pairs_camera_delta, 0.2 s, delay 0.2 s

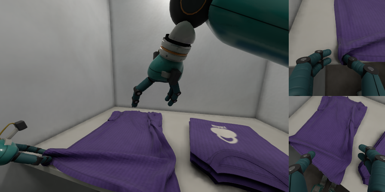R 30 17 310, -20 71 67, 94 -6 35, 105, tips 0 -62 146, 12 60 147, -12 60 147. L -353 213 335, 26 60 76, 93 6 -36, 26, tips 0 22 145, 12 -21 146, -12 -21 147. Base. Head 5 10. Camera 292, 0 -98 -17

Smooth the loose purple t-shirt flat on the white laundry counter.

R: position x=+0 y=+0 z=+0 grip=+1 thumb thumb_x=+0 thumb_y=+0 thumb_z=+0 index index_x=+0 index_y=+0 index_z=+0 middle middle_x=+0 middle_y=+0 middle_z=+0 | L: position x=-2 y=+0 z=-4 rotation rx=-0.1 ry=+0.0 rz=+0.0 grip=+3 thumb thumb_x=+0 thumb_y=+1 thumb_z=+0 index index_x=+0 index_y=-1 index_z=+0 middle middle_x=+0 middle_y=-2 middle_z=+0 | base forward=+0 left=+0 turn_left=+0.0 | head pan=+0.0 tilt=-0.1
